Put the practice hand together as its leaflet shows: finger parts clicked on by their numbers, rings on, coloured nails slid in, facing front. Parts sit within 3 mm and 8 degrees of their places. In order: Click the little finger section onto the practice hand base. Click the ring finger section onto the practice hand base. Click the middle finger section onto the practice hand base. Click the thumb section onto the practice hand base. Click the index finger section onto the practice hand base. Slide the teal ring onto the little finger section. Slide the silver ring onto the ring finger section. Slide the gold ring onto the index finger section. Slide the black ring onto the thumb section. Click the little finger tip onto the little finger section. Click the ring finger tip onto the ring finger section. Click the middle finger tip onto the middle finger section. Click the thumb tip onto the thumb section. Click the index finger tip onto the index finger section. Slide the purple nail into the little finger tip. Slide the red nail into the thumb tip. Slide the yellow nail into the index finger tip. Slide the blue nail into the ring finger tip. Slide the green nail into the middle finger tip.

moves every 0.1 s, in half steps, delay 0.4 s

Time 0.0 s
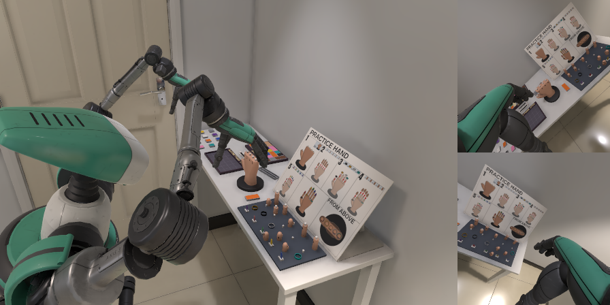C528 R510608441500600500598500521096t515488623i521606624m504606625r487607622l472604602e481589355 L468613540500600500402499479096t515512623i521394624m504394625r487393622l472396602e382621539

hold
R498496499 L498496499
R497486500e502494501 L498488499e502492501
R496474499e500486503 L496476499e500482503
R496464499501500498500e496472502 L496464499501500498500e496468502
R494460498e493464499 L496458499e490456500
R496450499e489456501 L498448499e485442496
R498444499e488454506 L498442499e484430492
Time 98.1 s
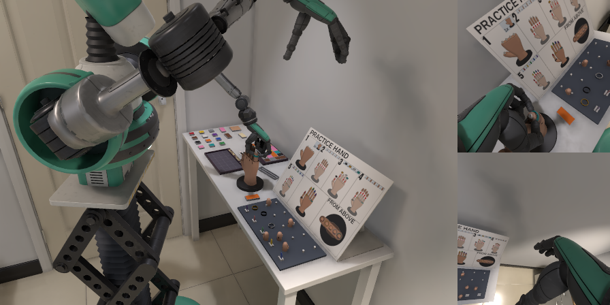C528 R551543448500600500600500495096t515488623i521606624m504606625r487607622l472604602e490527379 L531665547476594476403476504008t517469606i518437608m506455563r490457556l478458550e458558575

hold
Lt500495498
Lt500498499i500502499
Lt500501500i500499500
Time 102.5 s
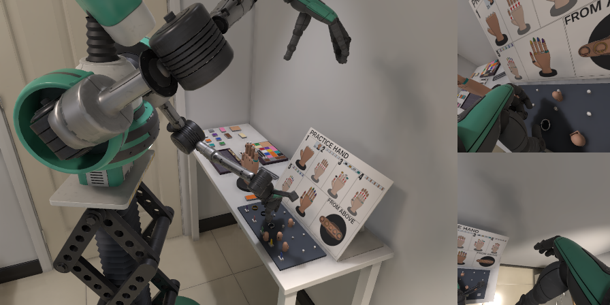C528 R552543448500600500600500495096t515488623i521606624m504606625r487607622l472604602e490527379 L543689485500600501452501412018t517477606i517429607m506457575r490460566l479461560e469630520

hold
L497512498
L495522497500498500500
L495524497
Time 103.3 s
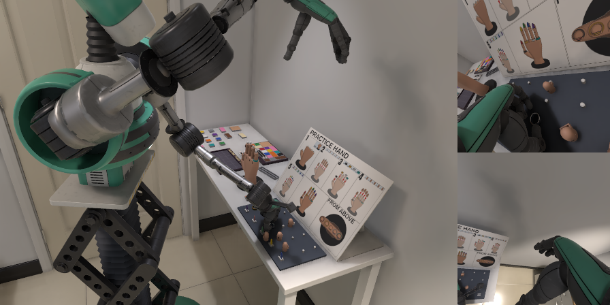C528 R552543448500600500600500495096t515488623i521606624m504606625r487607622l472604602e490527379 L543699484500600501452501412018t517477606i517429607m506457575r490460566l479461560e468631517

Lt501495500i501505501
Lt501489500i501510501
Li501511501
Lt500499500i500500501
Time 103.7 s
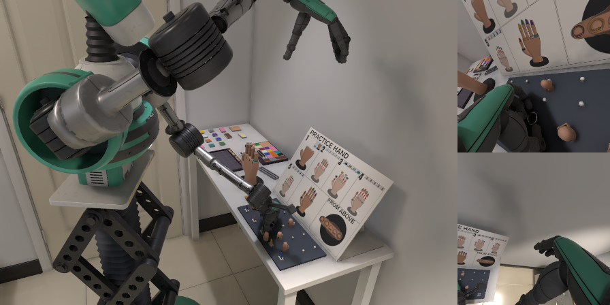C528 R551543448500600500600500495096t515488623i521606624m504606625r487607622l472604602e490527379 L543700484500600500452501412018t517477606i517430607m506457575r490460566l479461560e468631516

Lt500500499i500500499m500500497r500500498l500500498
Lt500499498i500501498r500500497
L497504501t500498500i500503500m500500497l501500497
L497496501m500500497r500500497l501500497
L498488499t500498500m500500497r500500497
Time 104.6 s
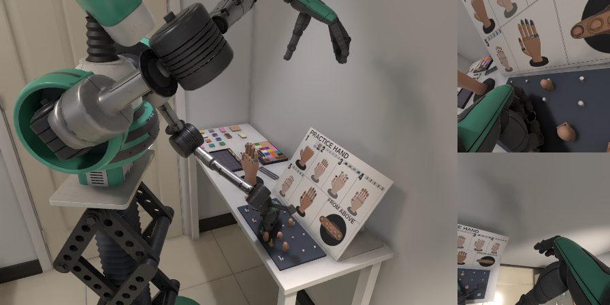C528 R552543448500600500600500495096t515488623i521606624m504606625r487607622l472604602e490527379 L543700483500600501452501412008t517470606i518436607m506457571r490460563l479461557e468631516

Lt500495498i501505498m500500497r500499497l500499498
hold
L500496500
L500478504500502500500i500505498m500499498r499499499l500499499
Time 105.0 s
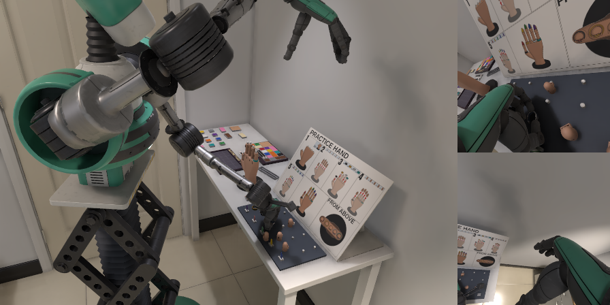C528 R552543448500600500600500495096t515488623i521606624m504606625r487607622l472604602e490527379 L542697483500600501452501412008t518469606i518437608m506457567r490460560l479461554e468631517

L498454511500506500500t500496499i500504498
L495430530500514500500t500498500i500503499m500499500r500499500l500499500e491488561
L489416550500524500500m500500503r500500502l501500502e484480587
L485412571500532500500t500497499e475470608
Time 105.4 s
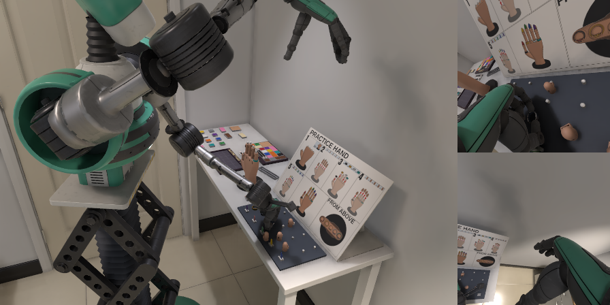C528 R552543448500600500600500495096t515488623i521606624m504606625r487607622l472604602e490527379 L542697483500600501452501412008t518469606i518437608m506457564r490459557l479460552e468631517

L483416582499538502500
L482422591499542502500t500496498i501504498
L480428594500546500500t500495498m500500499r500499499l500500499
L479434598502548501500i501505498r500499498
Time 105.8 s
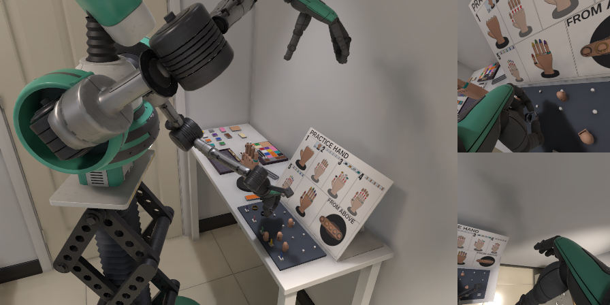C528 R552543448500600500600500495096t515488623i521606624m504606625r487607622l472604602e490527379 L542685489500600501445501417008t518470607i518437608m506456564r490458557l478459552e466629528

L479438598502548501500m500499498l500500498e449380619
L480442601500548500500r500499498
L479446603500548500500m500499498l500499499
L480454597499548502500
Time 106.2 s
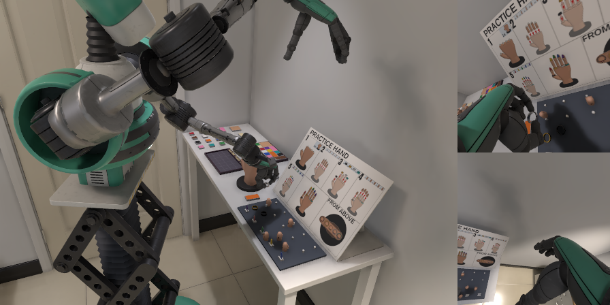C528 R552543448500600500600500495096t515488623i521606624m504606625r487607622l472604602e490527379 L538670506500600500424500435008t518470607i518437608m506456566r490458559l479459553e458619552

L483460589499546502500
L484466587499544502500e496304507
L482472593499542502500
L485488581498534499500
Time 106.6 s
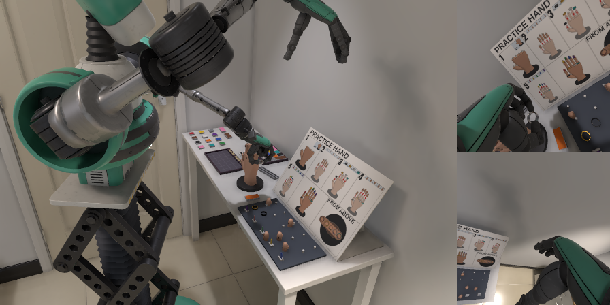C528 R552543448500600500600500495096t515488623i521606624m504606625r487607622l472604602e490527379 L534658527500600501407501464009t517470607i518437608m506455564r490457556l478459551e447591574

L492514552498520499500
L496524524
L499516509499502502500
hold
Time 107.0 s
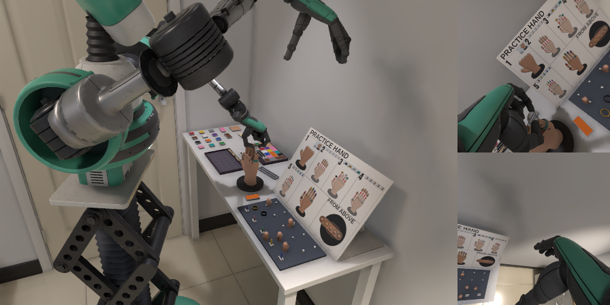C528 R552543448500600500600500495096t515488623i521606624m504606625r487607622l472604602e490527379 L530652545500600501400500495009t517470607i518437608m506455563r490457556l478458551e446552577

hold
hold
hold
L500506500
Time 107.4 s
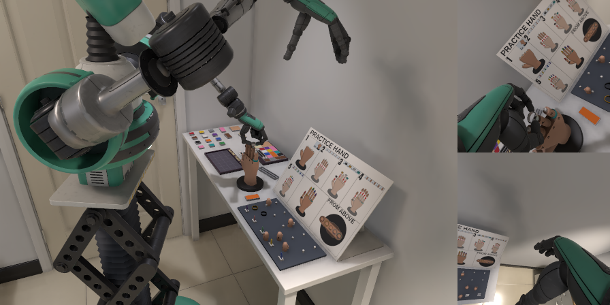C528 R552543448500600500600500495096t515488623i521606624m504606625r487607622l472604602e490527379 L529654552500600500400500505009t517470607i518437608m506455563r490457556l478458551e446549576

L501512498
L501514498
L501508498
L500504500
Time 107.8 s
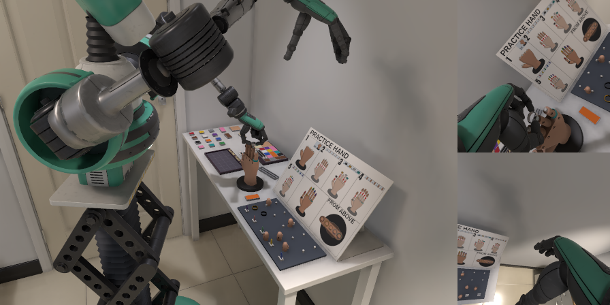C528 R552543448500600500600500495096t515488623i521606624m504606625r487607622l472604602e490527379 L529654552500600500400500505009t517470607i518437608m506455563r490457556l478458551e446549576

hold
hold
hold
L500504500497500505500
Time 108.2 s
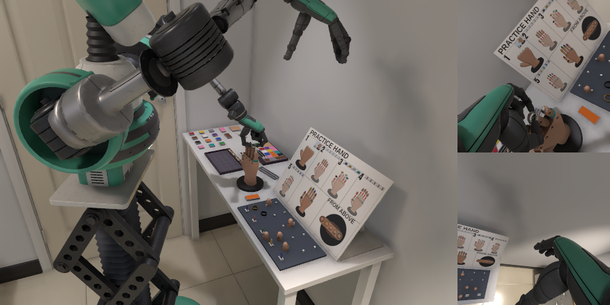C528 R552543448500600500600500495096t515488623i521606624m504606625r487607622l472604602e490527379 L529657552499600500400499505009t517470607i518437608m506455563r490457556l478458551e446551577

L500510500491500511500
L499512502487498516500
L500506504486498515500
L498504506486498515500e603414440
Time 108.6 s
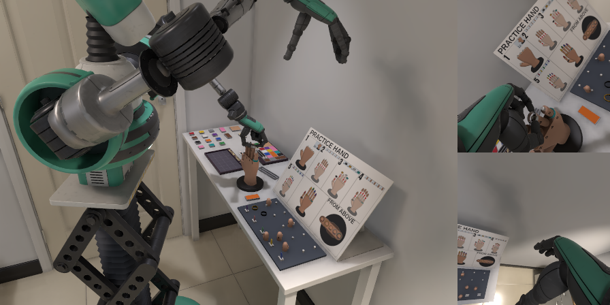C528 R552543448500600500600500495096t515488623i521606624m504606625r487607622l472604602e490527379 L529657552499600500400499505009t517470607i518437608m506455563r490457556l478458551e446552577

L503508502486498515500e658398393
L505512492484498518500e683422354
L508512491482498520500
L503514492484498518500i500504498
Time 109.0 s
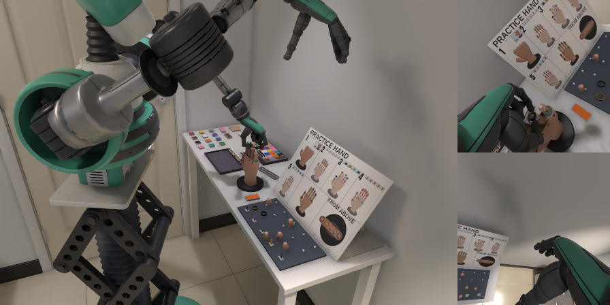C528 R552543448500600500600500495096t515488623i521606624m504606625r487607622l472604602e490527379 L528659552490599491401490504009t518470607i518437608m506455563r490457556l478458551e453547575

L499518497491498511500t501495498e530520479
L498524503e499522516
L498526503t500495498i500502500e491526528
L501528503500500500500e493526526
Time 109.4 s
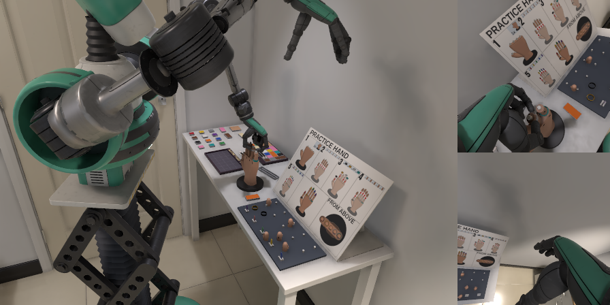C528 R552543448500600500600500495096t515488623i521606624m504606625r487607622l472604602e490527379 L529660551478596480402478505008t517470607i518438607m506455563r490457556l478458551e483533551

L499532502e493530526
L496532502t498495498e491528525
L494528501
hold
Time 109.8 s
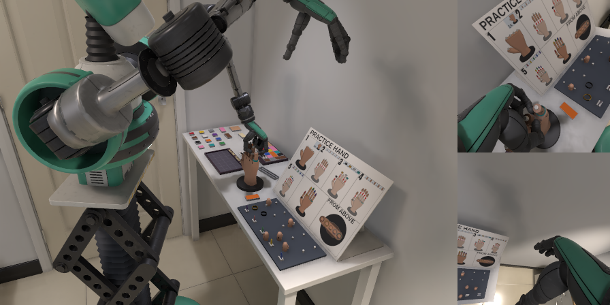C528 R551543448500600500600500495096t515488623i521606624m504606625r487607622l472604602e490527379 L529664551476594477403476504006t519469606i518440606m506454560r490457556l478458551e487537550

hold
Lt496495498
Lt497496499m501500502
Lt499499500m500500501
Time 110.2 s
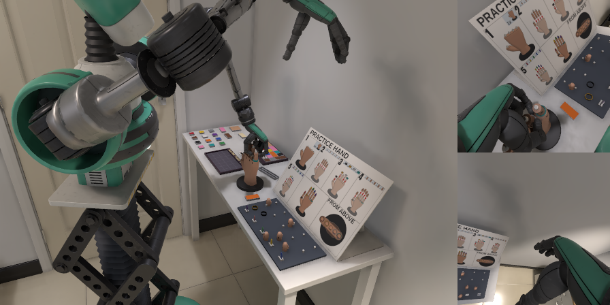C528 R551543448500600500600500495096t515488623i521606624m504606625r487607622l472604602e490527379 L529666551475594477403476504005t522469606i519442606m506455559r490457556l478458551e486539552

Lt500501500i500499500
Lt500502500
Lt499503501i499497501
Lt499503501i499496501
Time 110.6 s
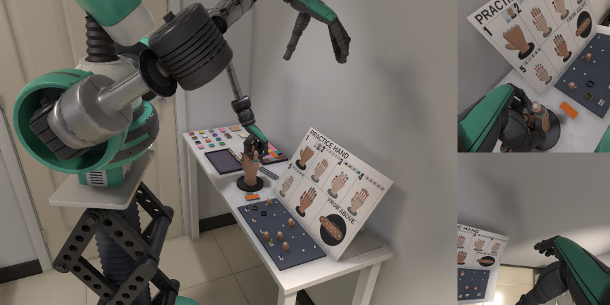C528 R551543448500600500600500495096t515488623i521606624m504606625r487607622l472604602e490527379 L529667551475594477403476504005t522468606i518441606m506454560r490457556l478458551e487540552

Lt498505500i499491502m500502503r500501502l500501501
Lt496505500i498490502m501504506r500502503l500502503
L497502501t496502499i499494501m501502512r500503505l501502506
Lm501501514r500501506l500501504
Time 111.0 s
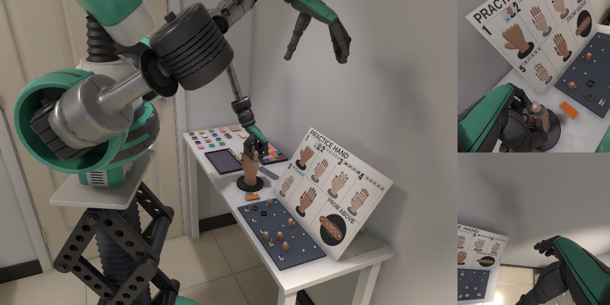C528 R552543448500600500600500495096t515488623i521606624m504606625r487607622l472604602e490527379 L529668551475594477403476505007t523470607i519442605m506454560r490457556l478458551e486541553

Lt498499500i500500501m500499513r500501505l500500502
Lt499499500m500500510r500500504l500500502
Lm500499507
Lr500500502
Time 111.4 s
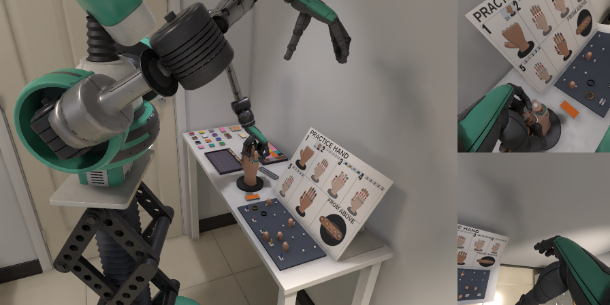C528 R552543448500600500600500495096t515488623i521606624m504606625r487607622l472604602e490527379 L529668552475594477403476504016t519475607i517432607m506457567r490460560l478460555e486541553

Ll501500501
Lm499499503
L497490498l500500501
L497472498e484476502
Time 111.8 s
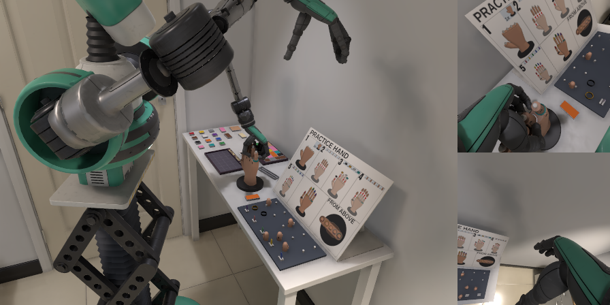C528 R552543448500600500600500495096t515488623i521606624m504606625r487607622l472604602e490527379 L529668551475594477403476504015t518474607i517431608m506456578r490460565l478460557e486541553

L498444499m500501500l500501501e475454498
L498414499m500501498e467432488
L498394499m500501497e463416476
L497386501e459414468
L497388501m500501498e455420466
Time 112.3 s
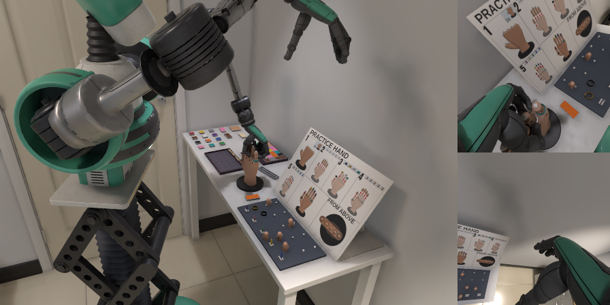C528 R552543448500600500600500495096t515488623i521606624m504606625r487607622l472604602e490527379 L529666551475594477403476504016t518474607i517432608m506455582r490460566l478460559e485539553

L499394502m500501498e446434477
L498410503m500501498e442450491
L498430503m500501498e449466498
L499454502m500500498e467480500
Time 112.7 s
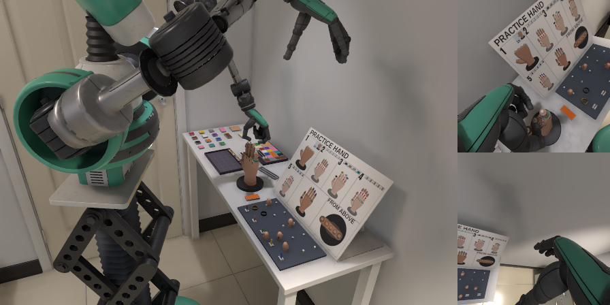C528 R552543448500600500600500495096t515488623i521606624m504606625r487607622l472604602e490527379 L529647551476594477403476504015t518474607i517432608m506456579r490460566l479461559e478524550

L499478502e486492500
Le494498501
Lm500500499
hold
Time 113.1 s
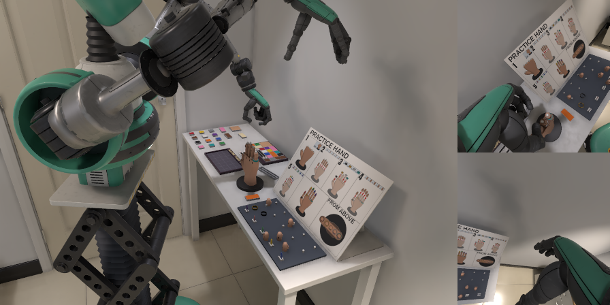C528 R552543448500600500600500495096t515488623i521606624m504606625r487607622l472604602e490527379 L528629551476594477403476504014t517474607i517432608m506457577r490460566l479461559e467514547

hold
L501500498
L504504498500500496500
L509510494501500491500
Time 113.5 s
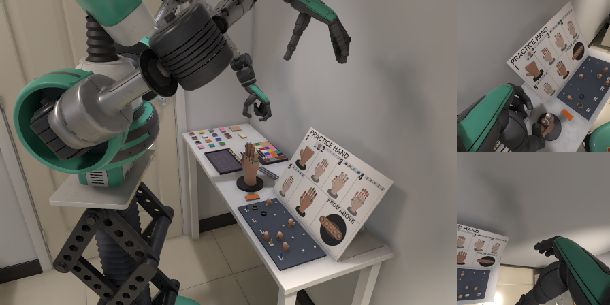C528 R552543448500600500600500495096t515488623i521606624m504606625r487607622l472604602e490527379 L528627551476594477403476504014t517474607i517432608m506457575r490460566l479461559e465513547

L513516492501502487500
L518520488501502484500
L520522484500502478500
L523524479501500477500
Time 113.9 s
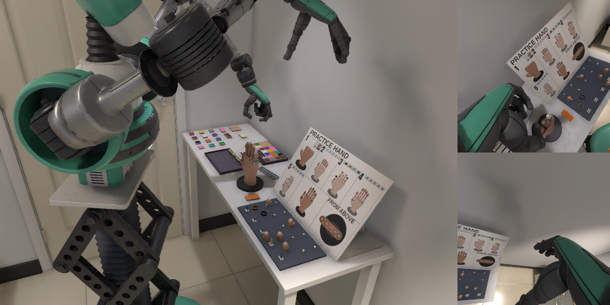C528 R552543448500600500600500495096t515488623i521606624m504606625r487607622l472604602e490527379 L529627551477595477403478504014t517474607i517432608m506457575r490460566l479461559e465513548

L526526474503498473500
L527524470505496474500
L527522465506496476500
L525518461508494477500e469582556
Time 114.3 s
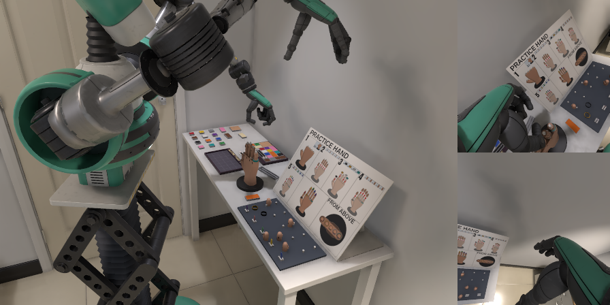C528 R552543448500600500600500495096t515488623i521606624m504606625r487607622l472604602e490527379 L533632548489597478401490506014t517474607i517432608m506457575r490460566l479461559e461518555

L523516458510494480500e462600559
L516512453510492485500e461610553
L513506451512494489500e472614539
L508500448512494493500e473616530
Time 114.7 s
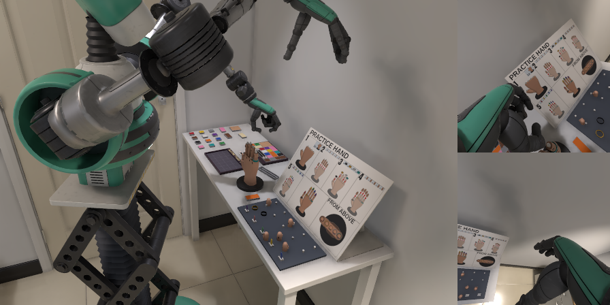C528 R552543448500600500600500495096t515488623i521606624m504606625r487607622l472604602e490527379 L539637542506598482400506503014t517474607i517432608m506457575r490460566l479461559e456529566

L502496446511496498500e482618520
L494492443509498501500e486618507
L488486445508502505500e491616496
L483484446509506508500e496610488
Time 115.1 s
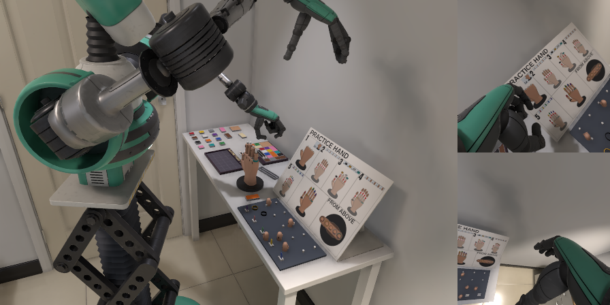C528 R552543448500600500600500495096t515488623i521606624m504606625r487607622l472604602e490527379 L543639533516598490401516499014t517474607i517432608m506457575r490460566l479461559e449549576

L479480448508508510500e500602481
L476480453507510512500e505592474
L473480457504512512500e504584472
L475478462503512509500e505572470
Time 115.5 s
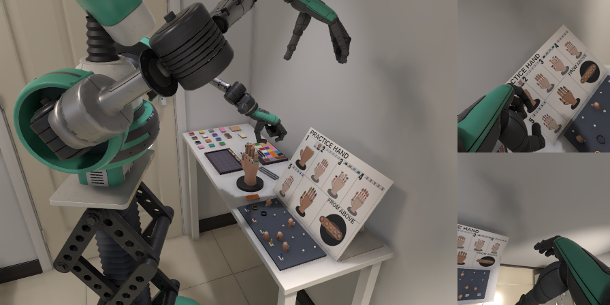C528 R552543448500600500600500495096t515488623i521606624m504606625r487607622l472604602e490527379 L542637522514599495401514500014t517474607i517432608m506457575r490460566l479461559e446573578

L476482468503512509500e506560473
L479484474502510508500e507548474
L483486479501510506500e507538478
L487490487501506506500e505526484
